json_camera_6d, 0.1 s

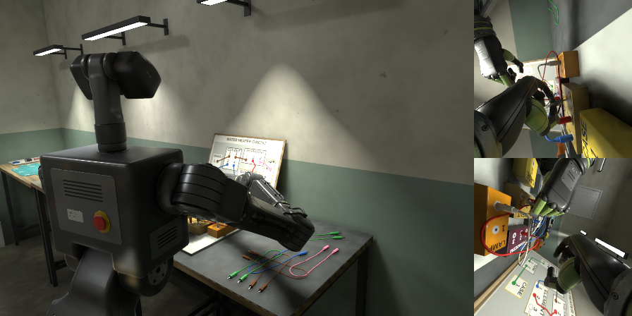R -33 134 1295, 9 23 97, -99 -9 12, 12, tips 17 28 107, 17 66 107, 7 43 74, -10 41 67, -21 39 60. L -155 231 1281, -1 39 92, -98 18 -8, 0, tips 17 -35 106, 20 -56 108, 7 -45 63, -10 -43 56, -22 -42 51. Base. Camera 564, -4 -98 -21
{"right": {"position": [-0.033, 0.134, 1.295], "rotation": [-0.119, 0.968, -0.222, -0.989, -0.095, 0.116], "gripper": 0.012, "thumb": [0.017, 0.028, 0.107], "index": [0.017, 0.066, 0.107], "middle": [0.007, 0.043, 0.074], "ring": [-0.010, 0.041, 0.067], "little": [-0.021, 0.039, 0.060]}, "left": {"position": [-0.155, 0.231, 1.281], "rotation": [0.202, 0.901, -0.384, -0.979, 0.183, -0.085], "gripper": 0.000, "thumb": [0.017, -0.035, 0.106], "index": [0.020, -0.056, 0.108], "middle": [0.007, -0.045, 0.063], "ring": [-0.010, -0.043, 0.056], "little": [-0.022, -0.042, 0.051]}, "base": [0.000, 0.000, 0.000]}

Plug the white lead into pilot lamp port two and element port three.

{"right": {"position": [-0.033, 0.134, 1.295], "rotation": [-0.118, 0.968, -0.222, -0.989, -0.094, 0.116], "gripper": 0.012, "thumb": [0.017, 0.027, 0.107], "index": [0.017, 0.066, 0.107], "middle": [0.007, 0.044, 0.073], "ring": [-0.010, 0.041, 0.066], "little": [-0.021, 0.039, 0.060]}, "left": {"position": [-0.155, 0.235, 1.284], "rotation": [0.201, 0.901, -0.385, -0.980, 0.184, -0.082], "gripper": 0.000, "thumb": [0.019, -0.045, 0.101], "index": [0.021, -0.047, 0.103], "middle": [0.007, -0.045, 0.063], "ring": [-0.011, -0.043, 0.055], "little": [-0.022, -0.042, 0.051]}, "base": [0.000, 0.000, 0.000]}
